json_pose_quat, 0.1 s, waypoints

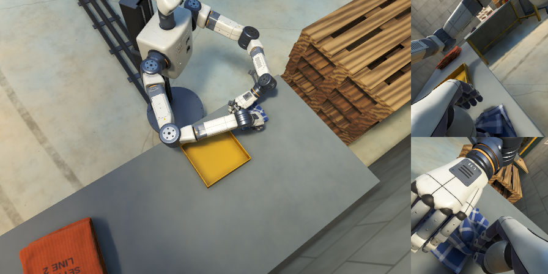R 601 -187 849, 0 -1 -100, 51 86 -1, 0, tips 15 40 124, 23 51 126, 4 44 124, -12 47 122, -28 49 109. L 496 -125 831, -15 -21 -97, 57 78 -26, 57, tips 15 -11 124, 21 -83 126, 4 -82 125, -13 -83 121, -28 -85 109. Base. Camera 613 -823 2006, -15 37 -91, 91 42 2
{"right": {"position": [0.601, -0.187, 0.849], "rotation": [0.000, -0.266, -0.964, 0.004], "gripper": 0.000, "thumb": [0.015, 0.040, 0.124], "index": [0.023, 0.051, 0.126], "middle": [0.004, 0.044, 0.124], "ring": [-0.012, 0.047, 0.122], "little": [-0.028, 0.049, 0.109]}, "left": {"position": [0.496, -0.125, 0.831], "rotation": [0.038, -0.305, -0.943, 0.124], "gripper": 0.057, "thumb": [0.015, -0.011, 0.124], "index": [0.021, -0.083, 0.126], "middle": [0.004, -0.082, 0.125], "ring": [-0.013, -0.083, 0.121], "little": [-0.028, -0.085, 0.109]}, "base": [0.000, 0.000, 0.000]}

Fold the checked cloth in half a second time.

{"right": {"rotation": [0.001, -0.267, -0.964, 0.004], "thumb": [0.017, 0.057, 0.117], "index": [0.020, 0.040, 0.121], "middle": [0.004, 0.043, 0.123], "ring": [-0.012, 0.048, 0.122]}, "left": {"position": [0.493, -0.123, 0.831], "rotation": [0.038, -0.303, -0.944, 0.125], "little": [-0.027, -0.084, 0.109]}}
